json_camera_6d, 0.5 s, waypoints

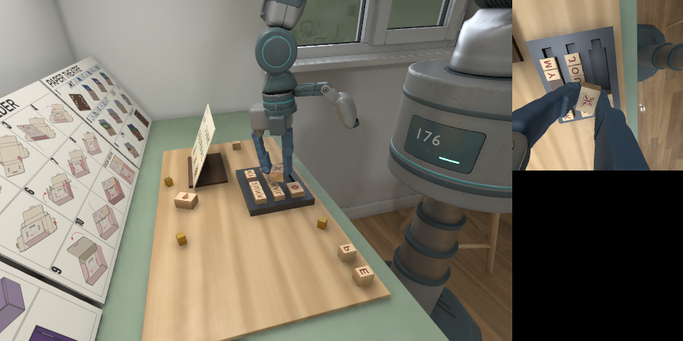R 64 -4 611, 12 87 48, 97 1 -25, 29. Base. Camera 381, -4 -86 -51
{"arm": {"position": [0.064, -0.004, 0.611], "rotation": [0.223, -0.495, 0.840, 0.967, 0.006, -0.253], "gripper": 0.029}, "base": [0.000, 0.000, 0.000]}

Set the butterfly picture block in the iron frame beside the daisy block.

{"arm": {"position": [0.087, -0.013, 0.639], "rotation": [-0.240, -0.482, 0.843, 0.961, -0.242, 0.135], "gripper": 0.020}, "base": [0.000, 0.000, 0.000]}
